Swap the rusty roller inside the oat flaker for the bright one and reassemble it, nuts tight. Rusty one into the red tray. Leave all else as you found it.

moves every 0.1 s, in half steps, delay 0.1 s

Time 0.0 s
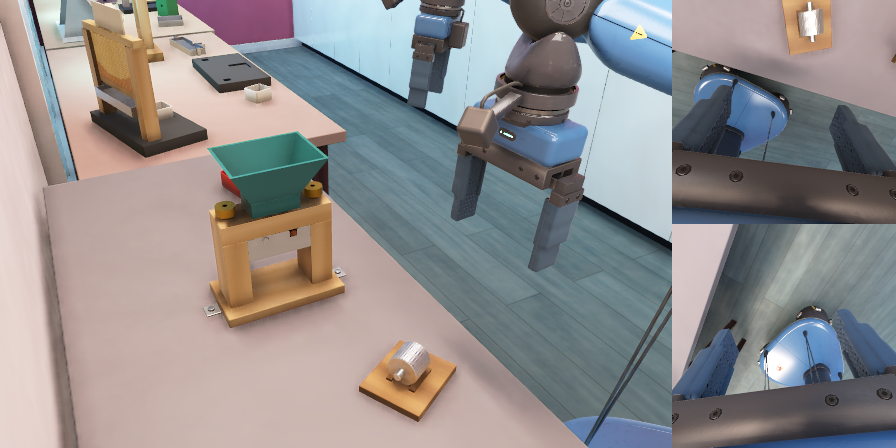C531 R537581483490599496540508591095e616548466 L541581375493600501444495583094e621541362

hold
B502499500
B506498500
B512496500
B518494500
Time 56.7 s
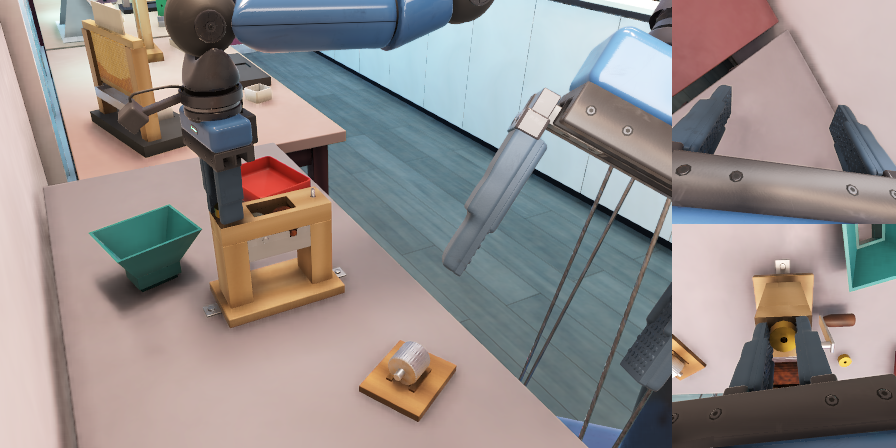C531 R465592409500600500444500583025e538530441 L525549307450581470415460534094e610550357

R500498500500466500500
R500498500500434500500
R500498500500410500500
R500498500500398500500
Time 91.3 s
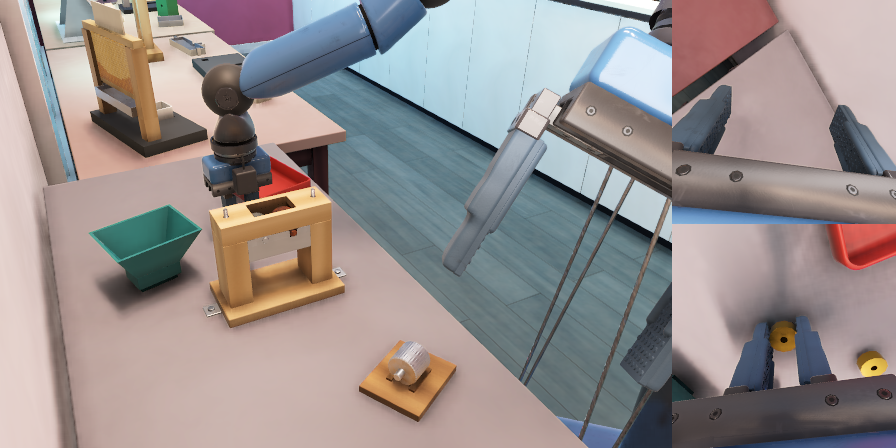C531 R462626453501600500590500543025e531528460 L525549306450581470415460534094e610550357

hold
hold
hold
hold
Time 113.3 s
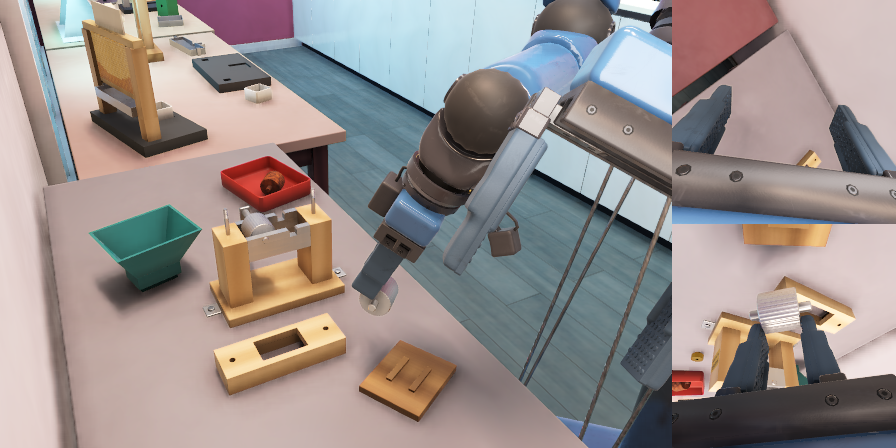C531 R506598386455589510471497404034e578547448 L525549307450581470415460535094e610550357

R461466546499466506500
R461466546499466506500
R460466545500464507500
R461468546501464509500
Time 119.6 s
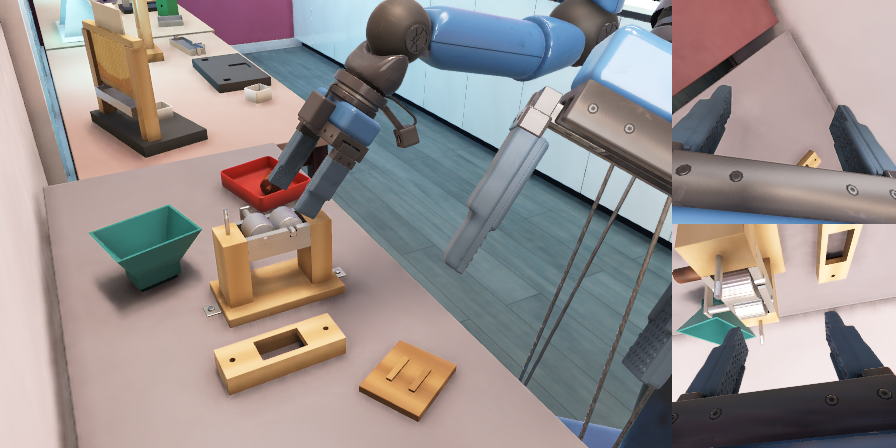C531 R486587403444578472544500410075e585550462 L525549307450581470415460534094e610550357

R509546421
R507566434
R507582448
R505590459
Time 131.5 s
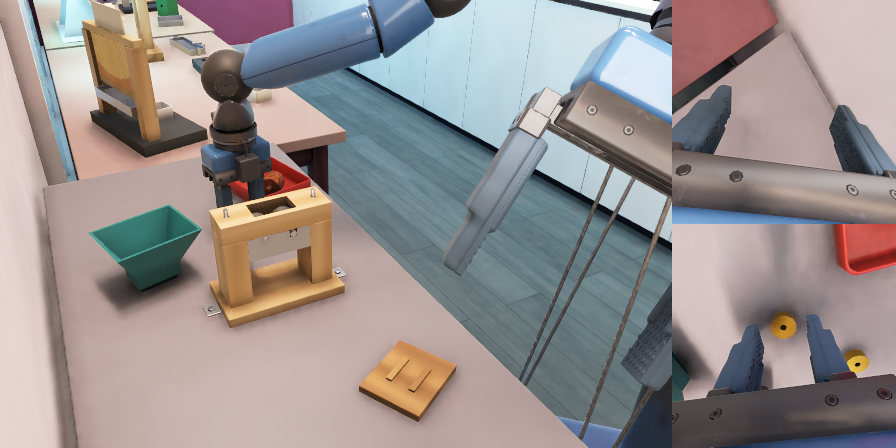C531 R462623454500600500582500557043e533530460 L525549307450581470415460534094e610550357

R500516500
R500508500
hold
hold
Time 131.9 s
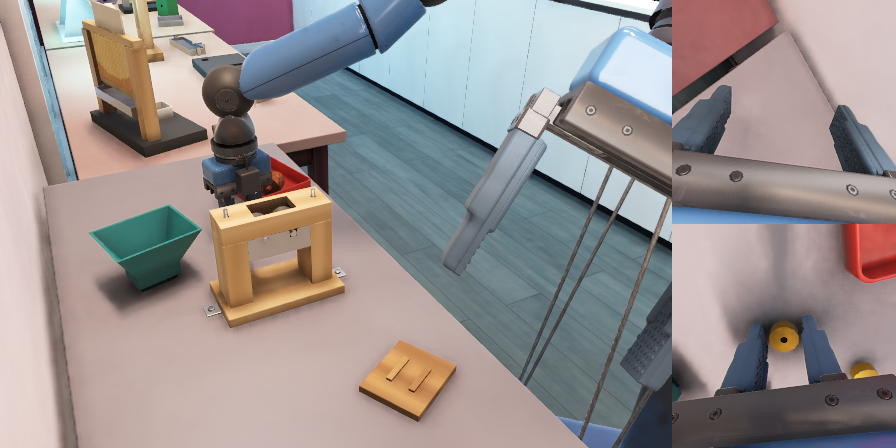C531 R462626454500600500582500557030e531528460 L525549307450581470415460534094e610550357

R500498500500500500471
hold
hold
hold
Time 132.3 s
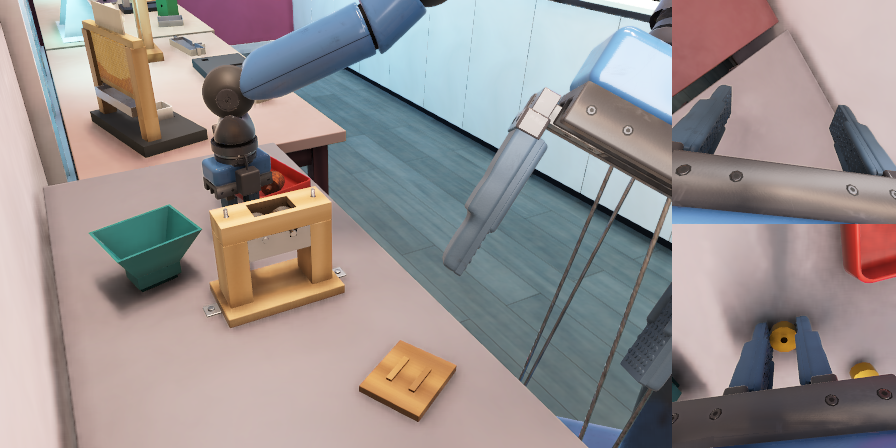C531 R462626454500600500582500557025e531528460 L525549307450581470415460534094e610550357

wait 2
R500486500500494500500
R502470499500486500500
R501450494500476500500
R501432487500468500500
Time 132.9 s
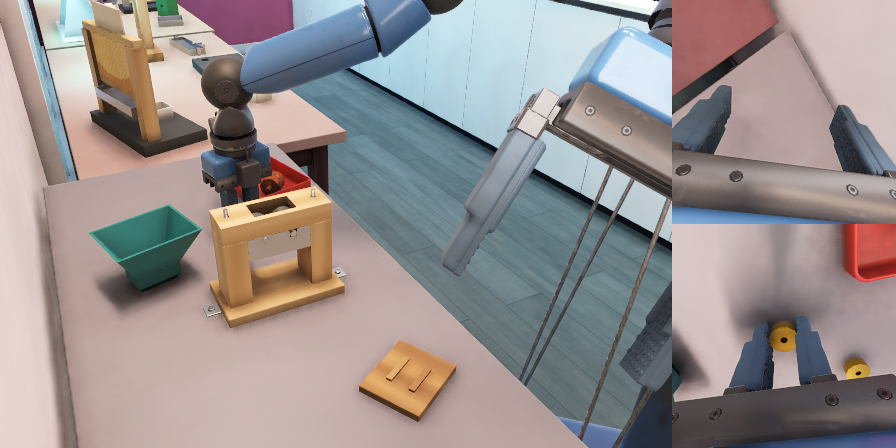C531 R462620453500600500576500565025e536532460 L525549307450581470415460534094e610550357

R503422475500464500500
R506420461499464498500
R505422449499464498500
R504428443500464500500
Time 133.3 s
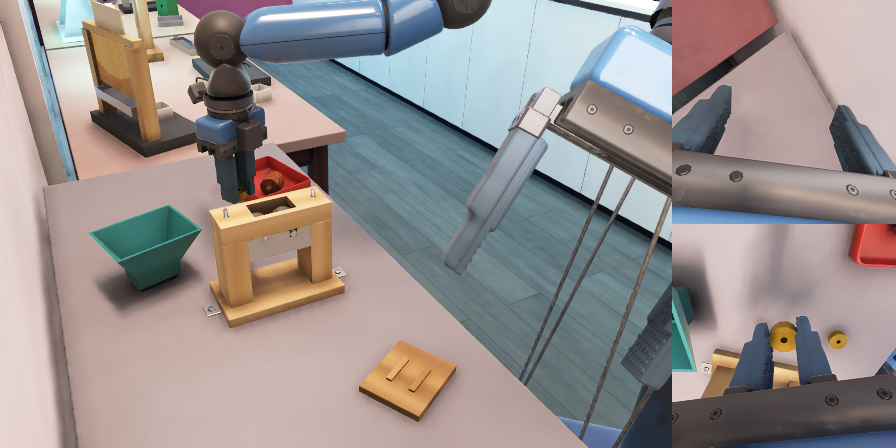C531 R462603445500600500555501583025e541535458 L525549307450581470415460534094e610550357

R505436437502464499500
R506440432499462498500
R507448425499462498500
R508454419500464500500
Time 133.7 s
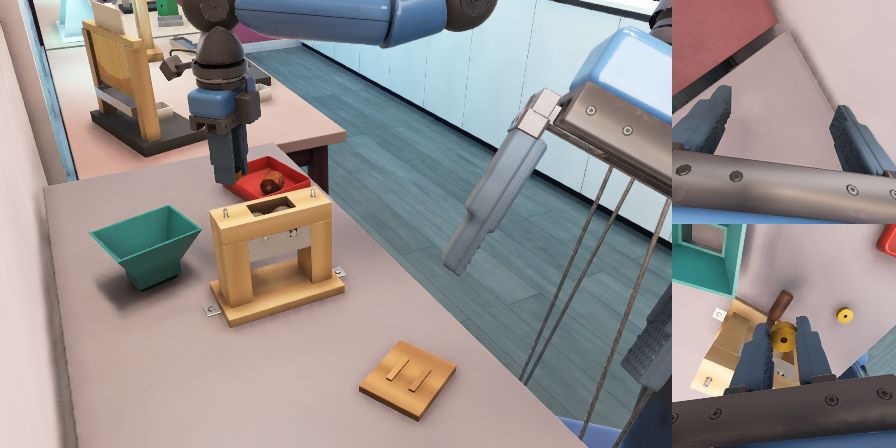C531 R463590430500600500530500596025e540534451 L525549307450581470415460534094e610550357

R506462416500464500500
R507470417500464500500
R505482430500464500500
R504496447499464498500
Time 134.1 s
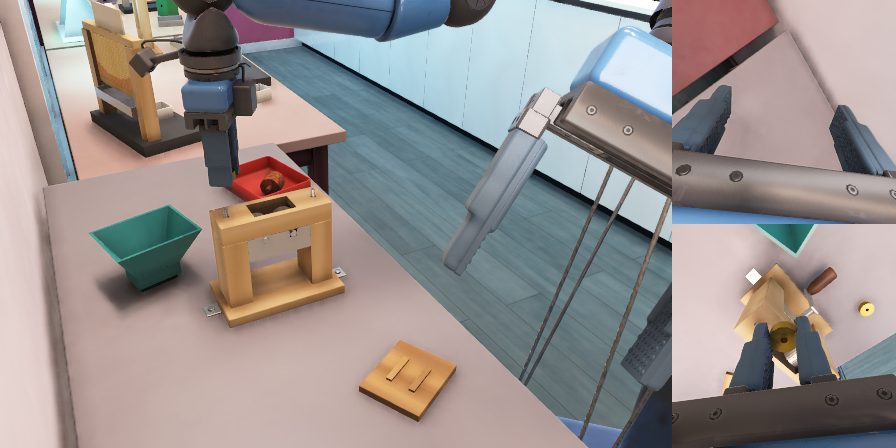C531 R465583413500600501502499600025e538531443 L525549306450581470415460534094e610550357

R504512469499466498500
R501522487498468501500
R500520496498474501500
R500514500500484500500
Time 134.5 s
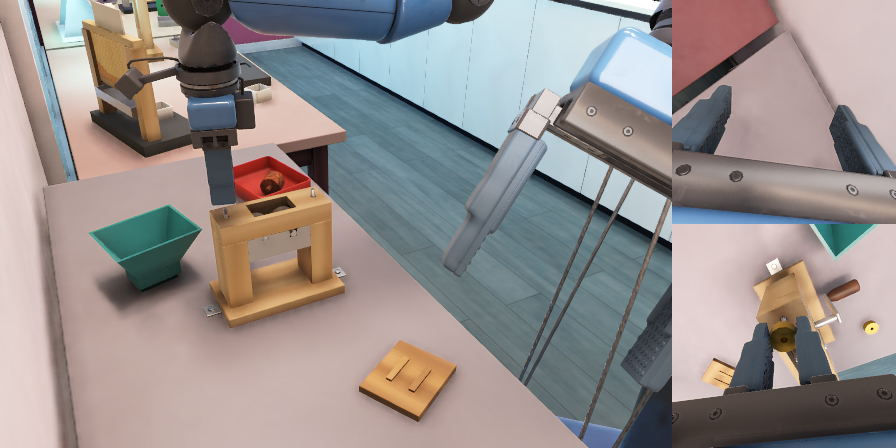C531 R465587408500600500478500598025e538530441 L525549307450581470415460534094e610550357

R500506500500492500500
hold
hold
R500504500
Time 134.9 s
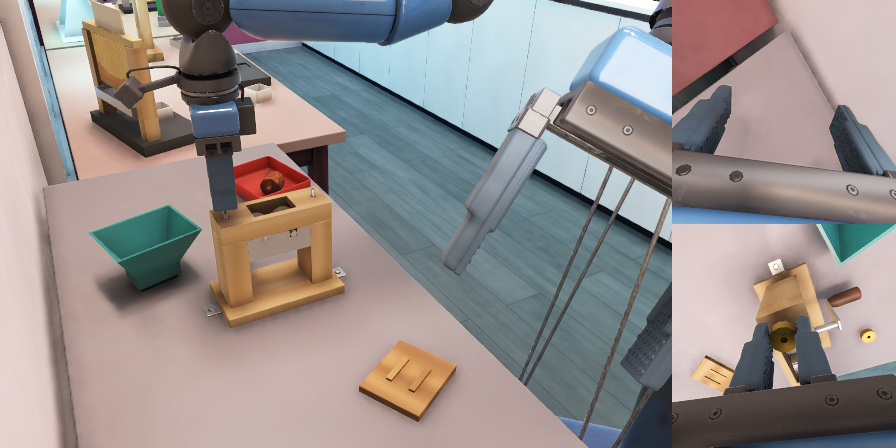C531 R465588408500600500475500597025e538530441 L525549306450581470415460534094e610550357

R500508500
R500512500
R500512500
R501510502
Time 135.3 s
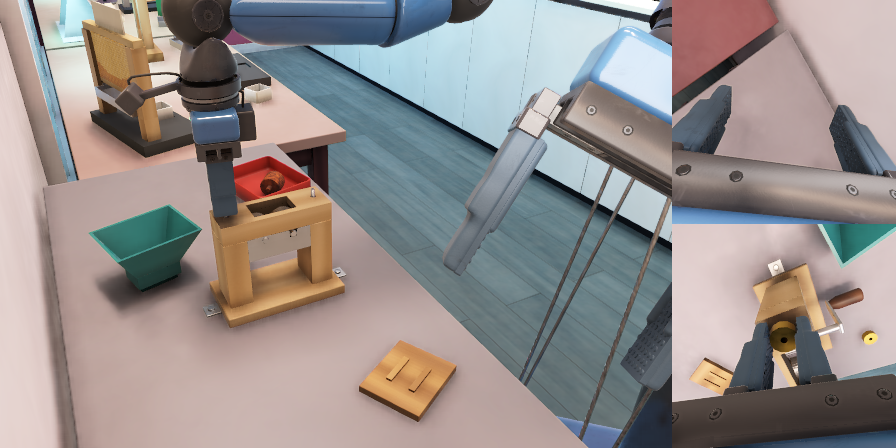C531 R465590408501600500475500597025e537529441 L525549307450581470415460534094e610550357

R500506500
hold
hold
hold
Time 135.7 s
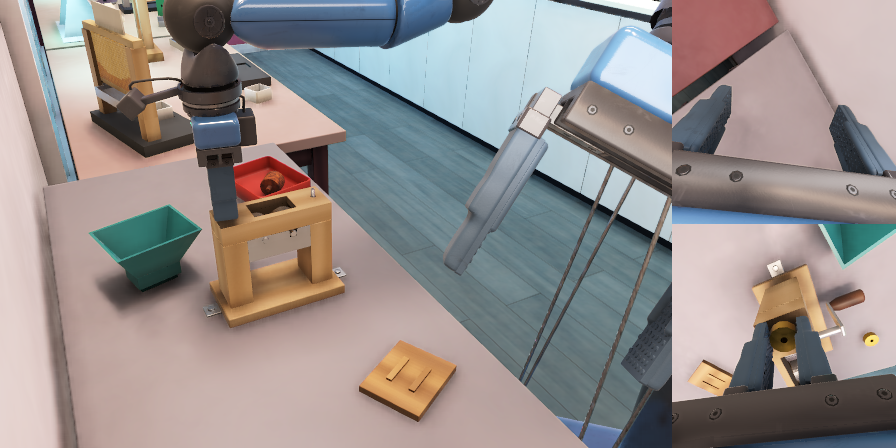C531 R465591408500600500475500597025e537529441 L525549307450581470415460534094e610550357

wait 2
R500500500500534500500
R500500500500570500500
R500500500500590500500
R500500500500602500500
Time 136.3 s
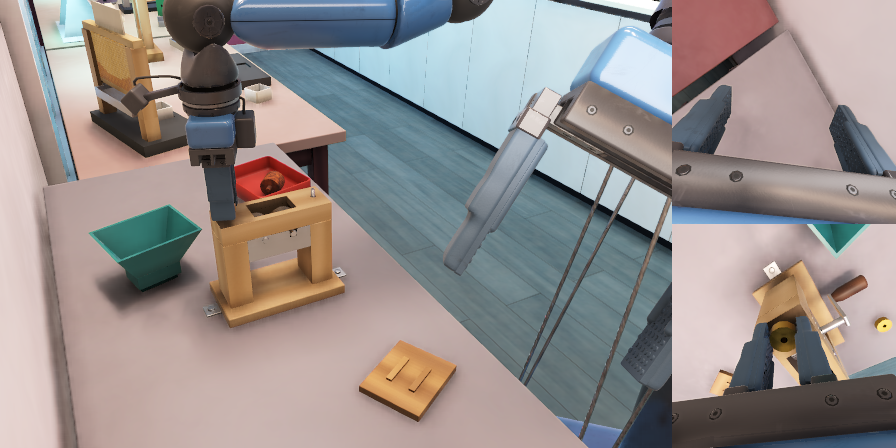C531 R465591408500600500509500600025e538529441 L525549307450581470415460534094e610550357

R500500500500608500500
R500500500500610500500
R500500500500610500500
R500500500500610500500
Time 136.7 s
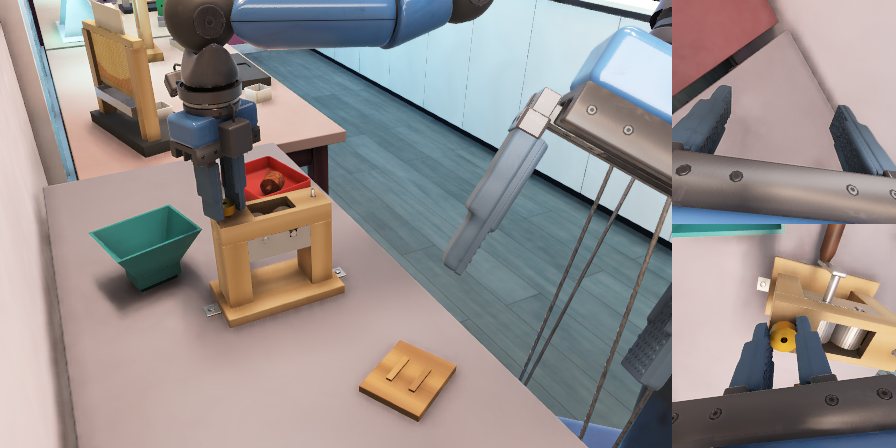C531 R465591409500600500585500553025e538530441 L525549307450581470415460534094e610550357

R500500500500610500500
R500500500500610500500
R500500500500610500500
R500500500500610500500
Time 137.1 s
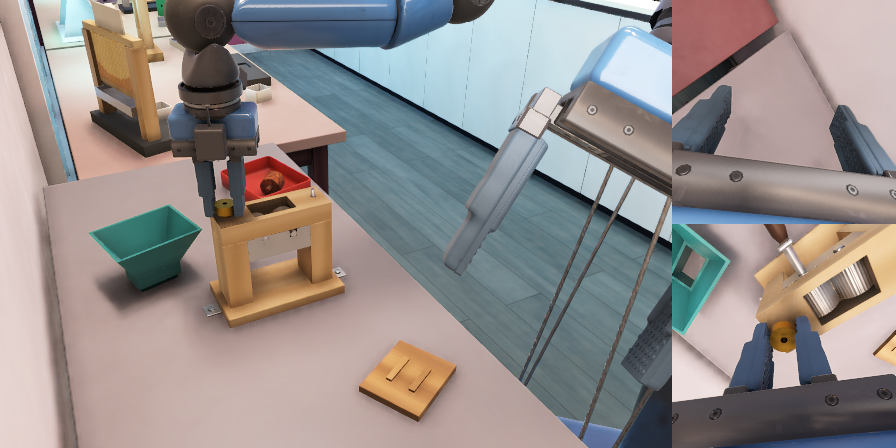C531 R465591409500600500598500482025e538530442 L525549307450581470415460534094e610550357

R500500500500610500500
R500500500500610500500
R500500500500610500500
R500500500500610500500
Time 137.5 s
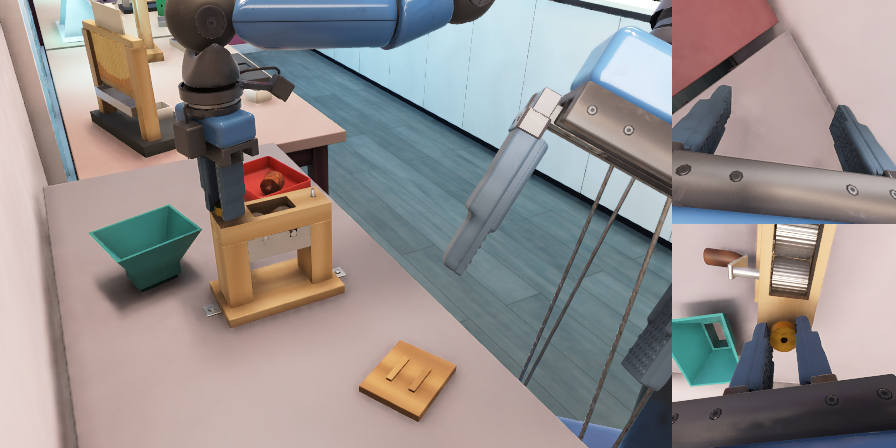C531 R465591409500600500553500415025e538530441 L525549307450581470415460534094e610550357

R500500500500610500500
R500500500500610500500
R500500500500612500500
R500500500500610500500
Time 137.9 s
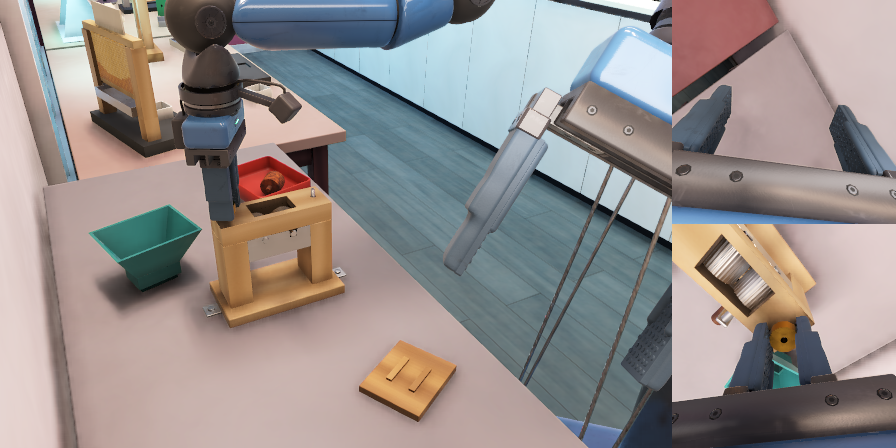C531 R465591408500600500472500404025e538530441 L525549306450581470415460534094e610550357

R500500500500610500500
R500500500500610500500
R500498500500610500500
R500498500500610500500
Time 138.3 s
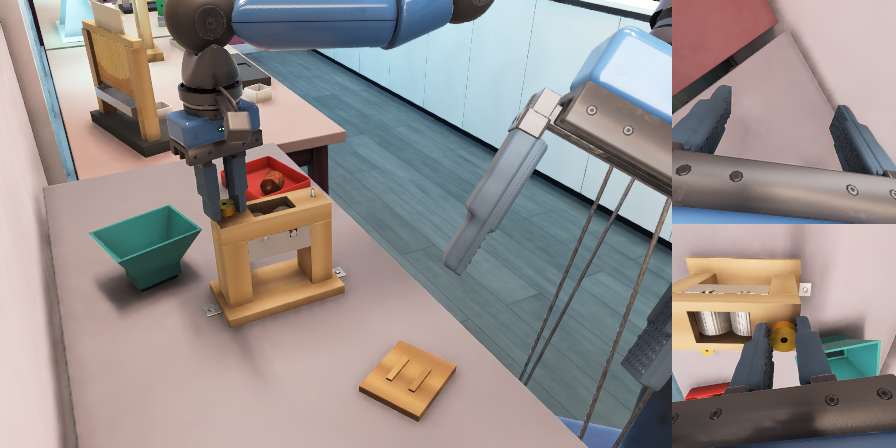C531 R465591408500600500410500456025e538530441 L525549307450581470415460534094e610550357

R501498502500610500500
R501498502500610500500
R501498502500610500500
R501498502500606500510
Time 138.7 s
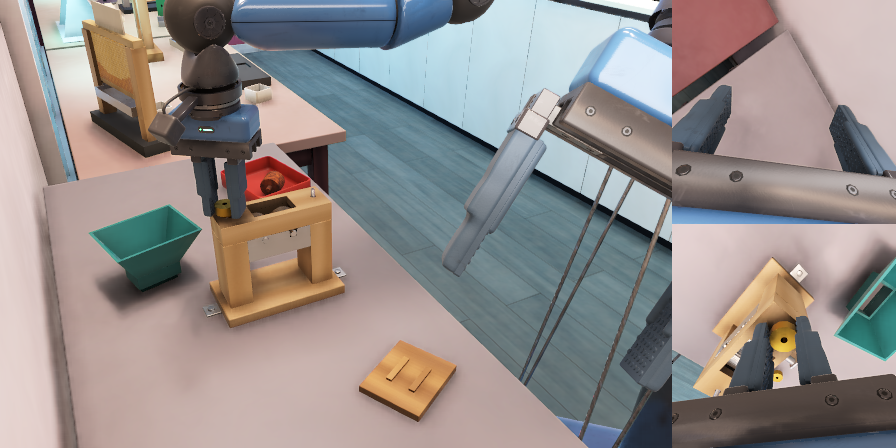C531 R465591408500600500407500538025e538530441 L525549306450581470415460534094e610550357

R501498502500586500509
R501498502500560500500
R501498502500532500500
hold
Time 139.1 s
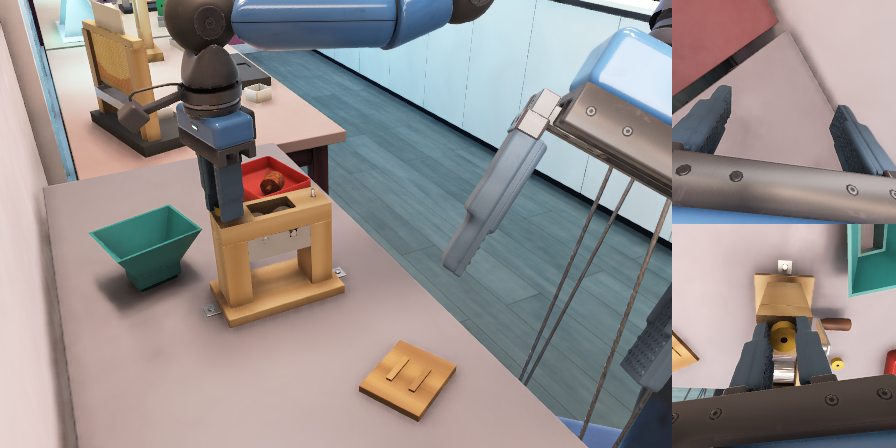C531 R465591409500600500444500583034e538530441 L525549306450581470415460534094e610550357

R502500499
hold
hold
hold
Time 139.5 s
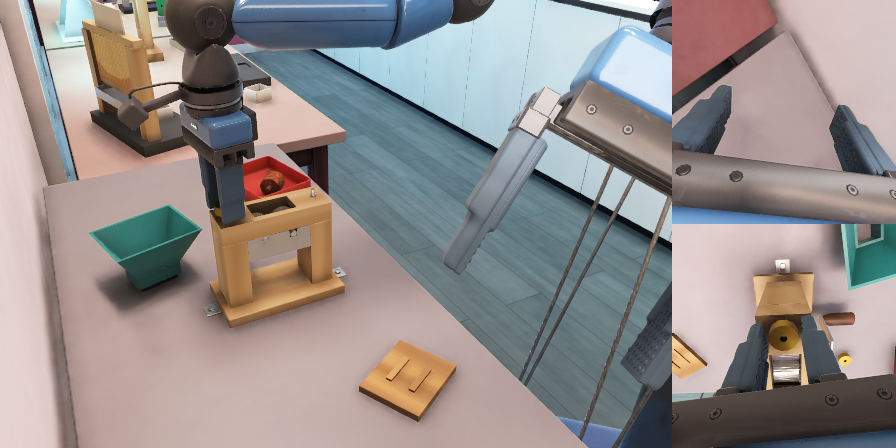C531 R465591408500600500444500583034e538530441 L525549307450581470415460534094e610550357

R500498500500468500500
R500498500500432500500
R500500500500408500500
R501500502500396500500
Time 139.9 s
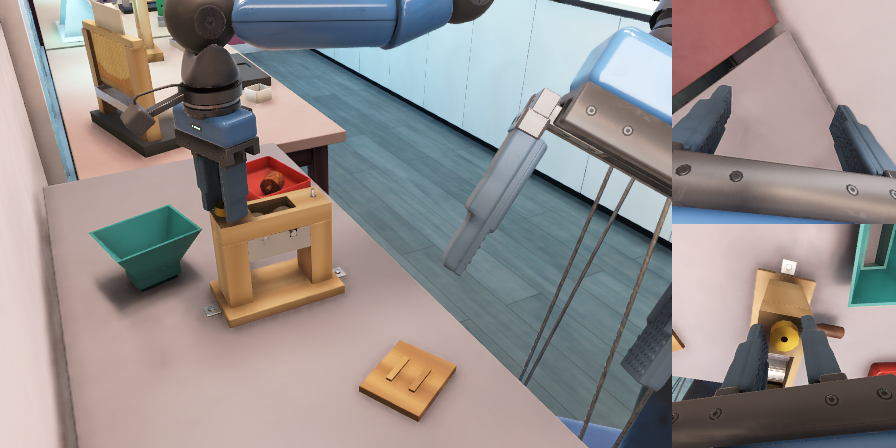C531 R465591408500600500414500551034e538530441 L525549307450581470415460534094e610550357

R500498500500392500500
R500500500500390500500
R500500500500390500500
R501500502500390500500
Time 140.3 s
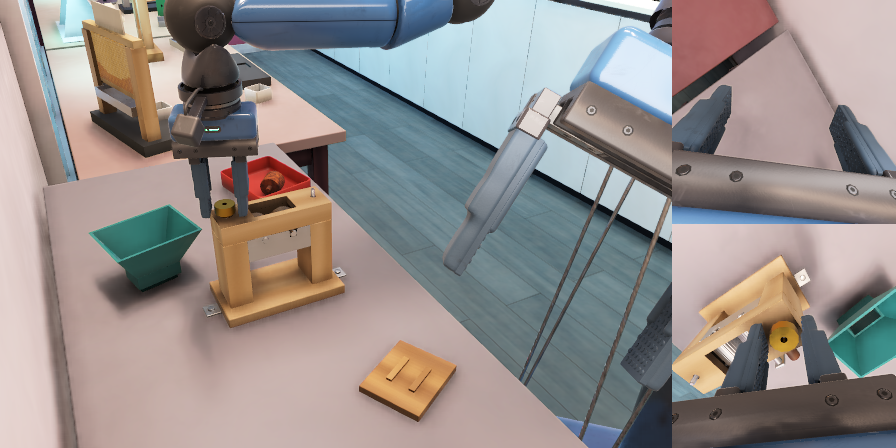C531 R465591408500600500404500471034e538530441 L525549307450581470415460534094e610550357

R500500500500390500500
R500500500500390500500
R500498500500390500500
R501500502500390500500
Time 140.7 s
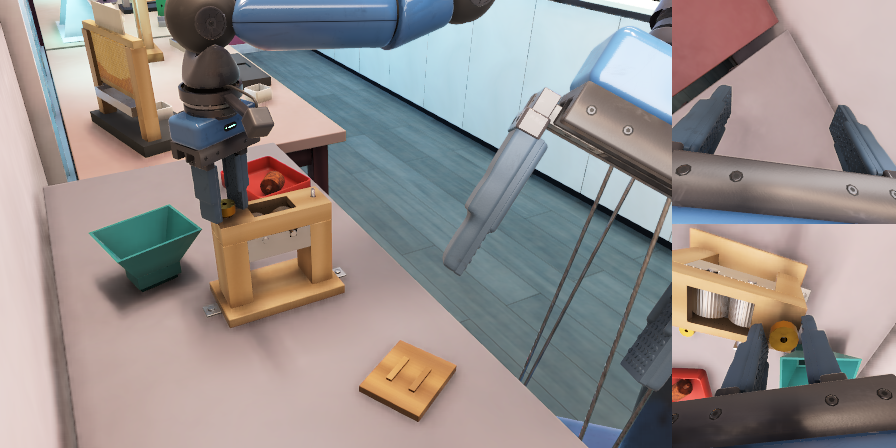C531 R465591408500600500458500409034e538530441 L525549307450581470415460534094e610550357

R501500502500390500500
R500500500500390500500
R502500499502390499500
R502500499502390499500
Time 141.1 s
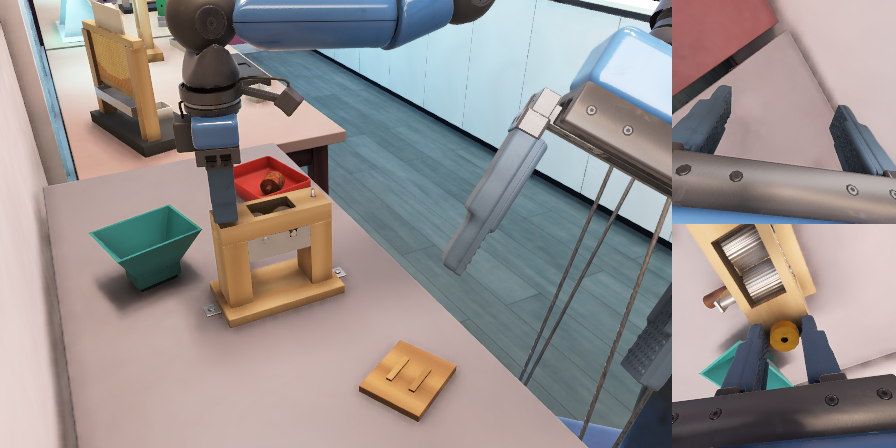C531 R465591409500600500539500408034e538530441 L525549307450581470415460534094e610550357

R500498500500390500500
R500498500500390500500
R500500500500390500500
R500500500500390500500
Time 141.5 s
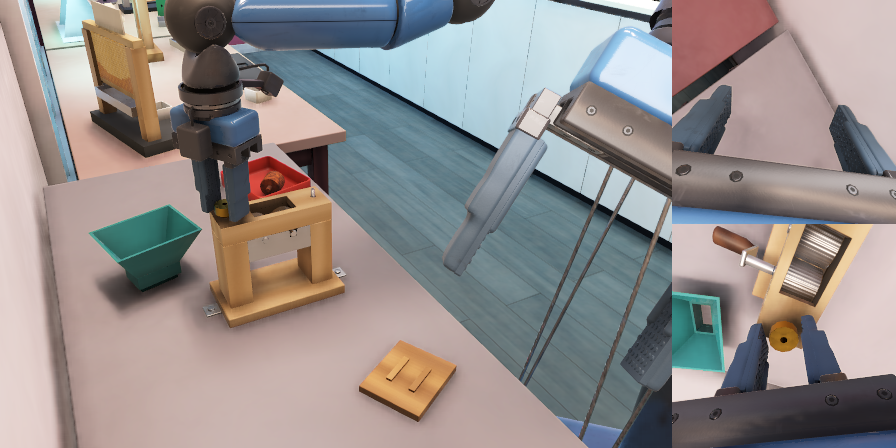C531 R465591408500600500595500467034e538530441 L525549307450581470415460534094e610550357

R500500500500390500500
R500500500500390500500
R500498500500390500500
R500498500500390500500
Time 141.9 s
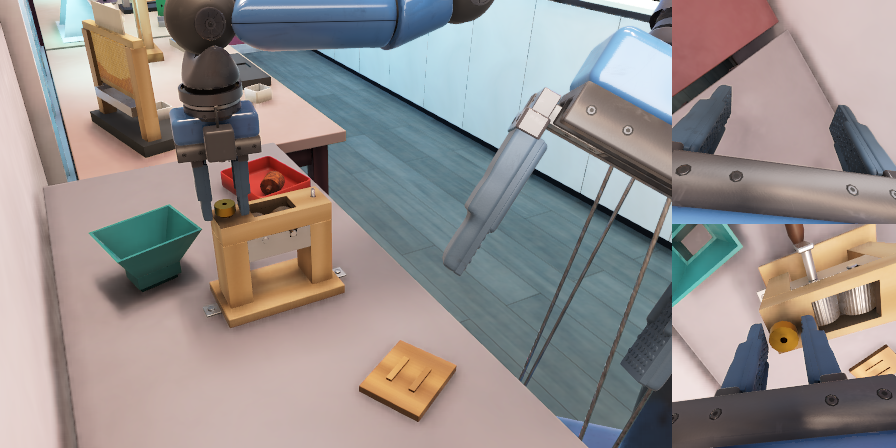C531 R465591408500600500587500548034e538530441 L525549307450581470415460534094e610550357

R500500500500392500500
R500500500500390500500
R500500500500390500500
R501500502500394500481
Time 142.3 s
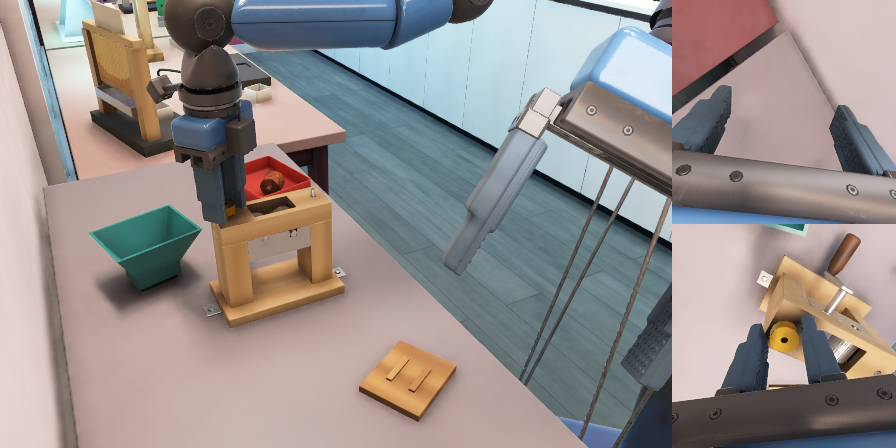C531 R465591408500600500523500597034e538529441 L525549307450581470415460534094e610550357

R501500502500414500500
R500498500500440500500
R500498500500468500500
hold
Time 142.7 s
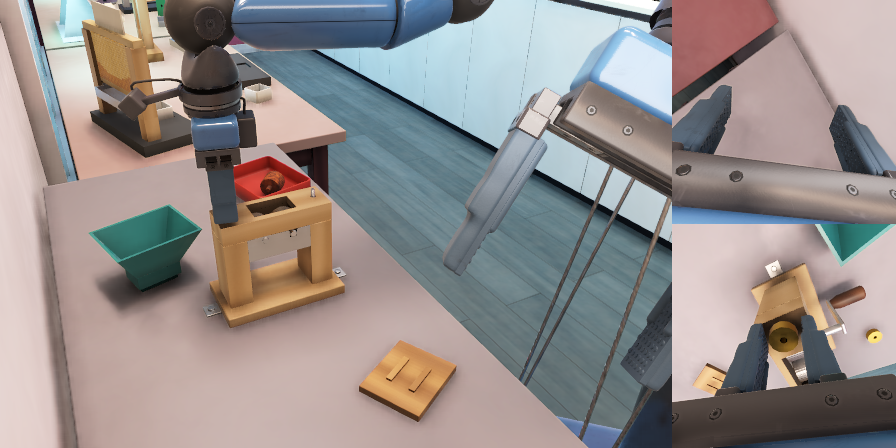C531 R465591408500600500475500597026e538529441 L525549307450581470415460534094e610550357

hold
R500500500498500501490
R500500500500500500490
R500500500500506500500
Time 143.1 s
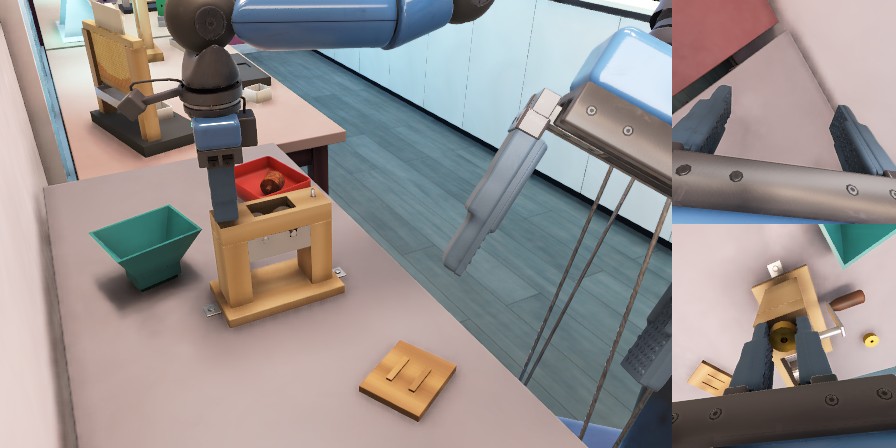C531 R465591408500600500475500597025e538530441 L525549307450581470415460534094e610550357

R500500500500534500500
R500500500500566500500
R500500500500590500500
R500500500500602500500
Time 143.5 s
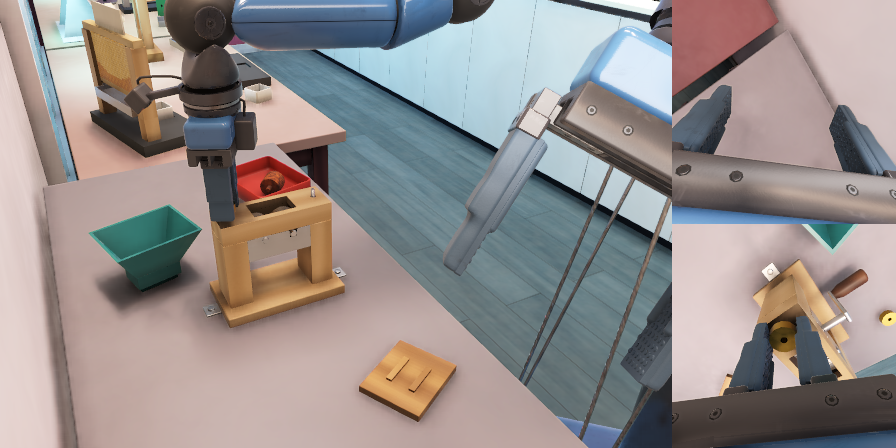C531 R465591408500600500519500598025e538530441 L525549307450581470415460534094e610550357

R500500500500608500500
R500500500500610500500
R500500500500610500500
R500500500500610500500
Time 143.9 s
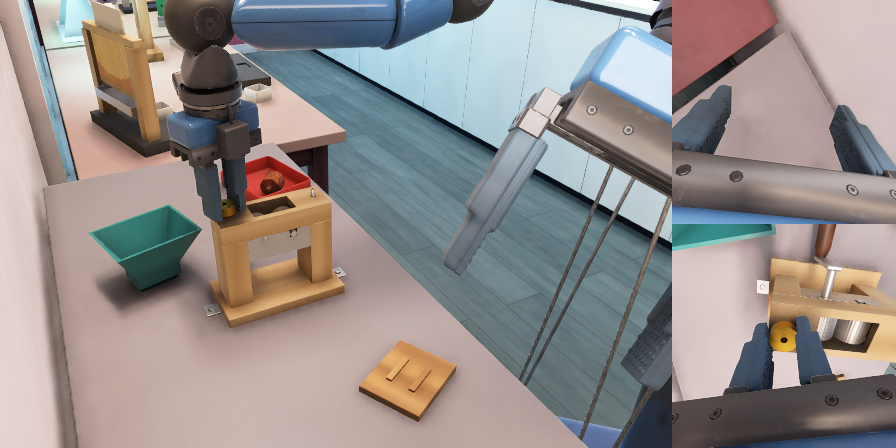C531 R465591409500600500585500552025e538529441 L525549307450581470415460534094e610550357

R500500500500610500500
R500500500500610500500
R500500500500610500500
R500500500500610500500
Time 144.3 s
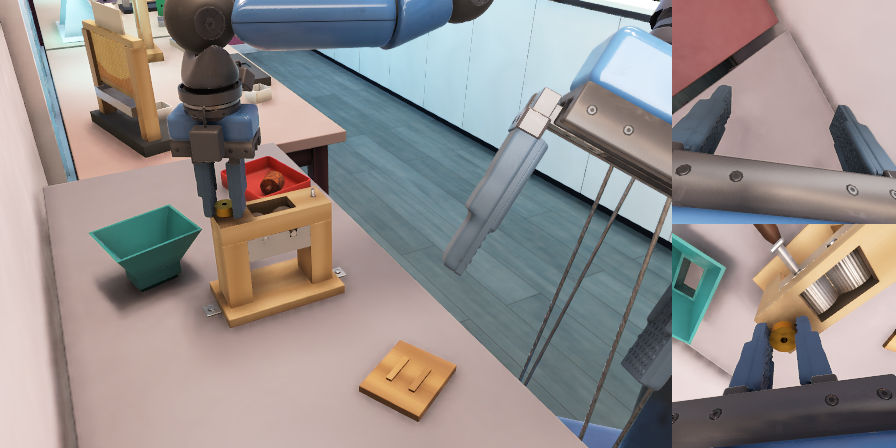C531 R465591409500600500596500472025e538529441 L525549307450581470415460534094e610550357

R500500500500610500500
R500500500500610500500
R500500500500610500500
R500500500500610500500
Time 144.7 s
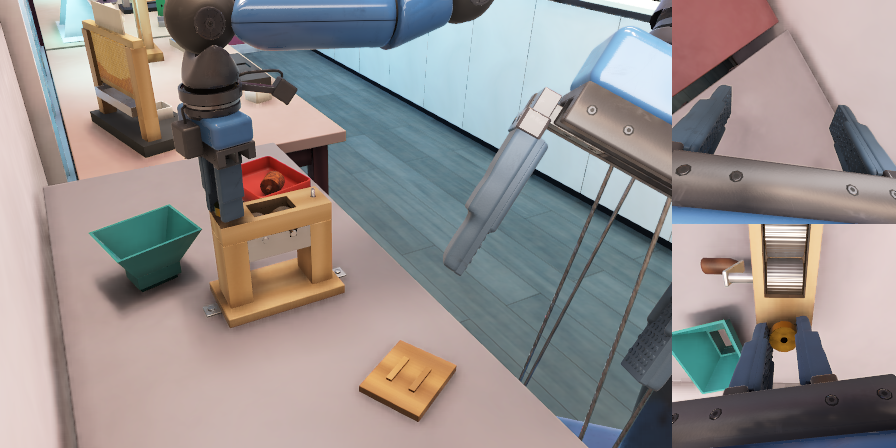C531 R465591408500600500543500410025e538530441 L525549307450581470415460534094e610550357

R500500500500610500500
R500500500500610500500
R500500500500610500500
R500500500500610500500
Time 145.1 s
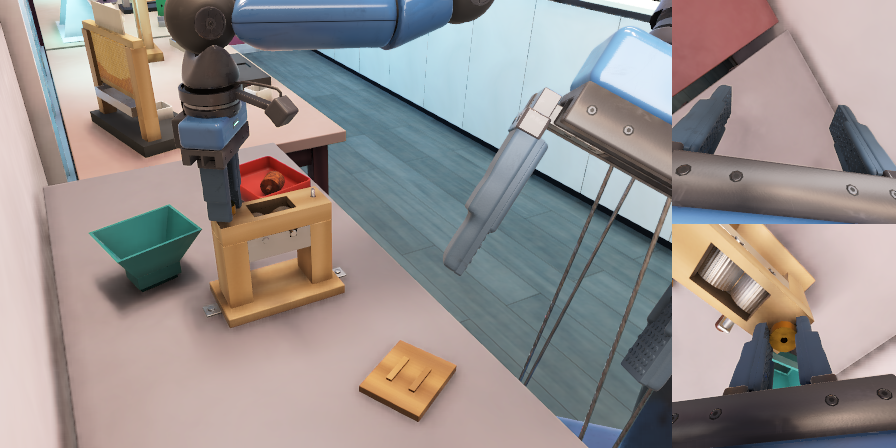C531 R465591408500600500462500408025e538530441 L525549307450581470415460534094e610550357

R500500500500610500500
R500500500500610500500
R500500500500610500500
R500500500500610500500
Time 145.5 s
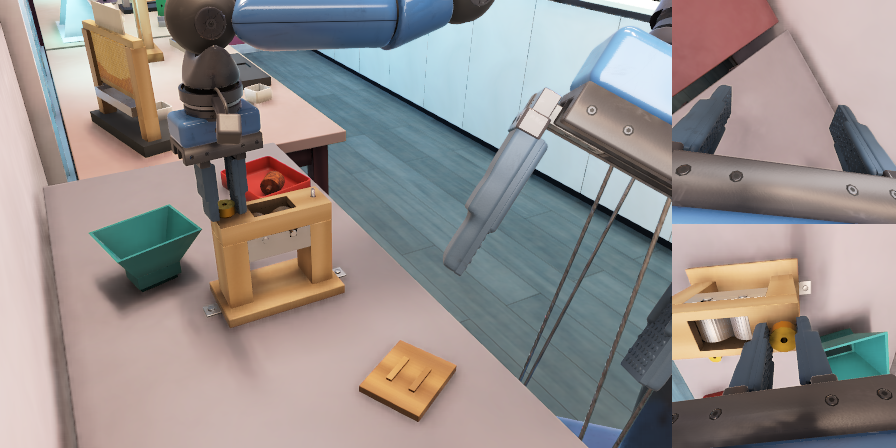C531 R465592408500600500406500466025e538530441 L525549307450581470415460534094e610550357

R500500500500610500500
R501500502500610500500
R501500502500610500500
R501500502500606500510
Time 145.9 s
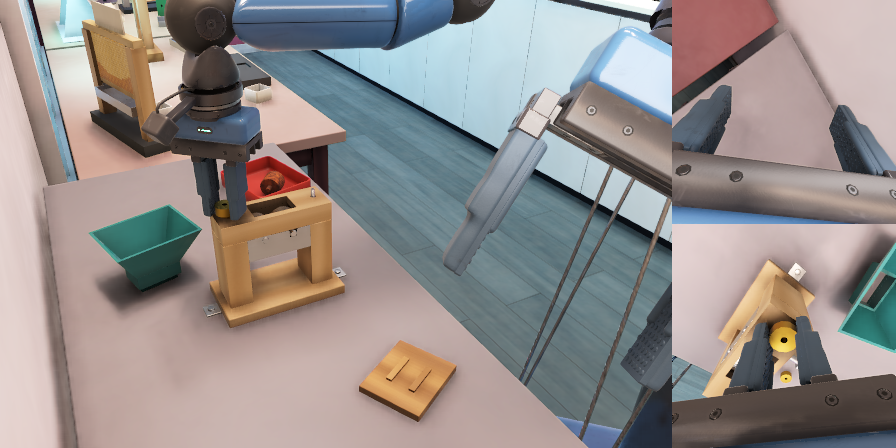C531 R465592408500600500412500548025e538530441 L525549306450581470415460534094e610550357

R500500500500584500509
R500500500500560500500
R500500500500532500500
hold
